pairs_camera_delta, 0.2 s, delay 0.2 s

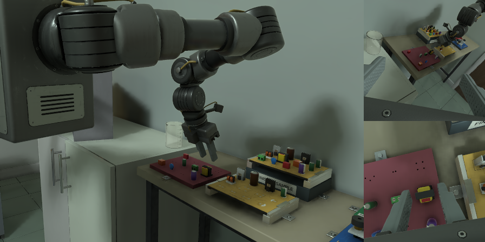R 85 109 966, 31 83 46, 65 17 -74, 39. L -430 -193 1120, 94 34 -11, -12 3 -99, 110. Base. Camera 387, 3 -98 -21

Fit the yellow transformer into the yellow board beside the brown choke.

R: position x=-4 y=+40 z=+11 rotation rx=+0.3 ry=-0.1 rz=+0.1 | L: position x=+2 y=-1 z=-2 rotation rx=+0.1 ry=+0.0 rz=+0.0 | base forward=+0 left=+0 turn_left=+0.0
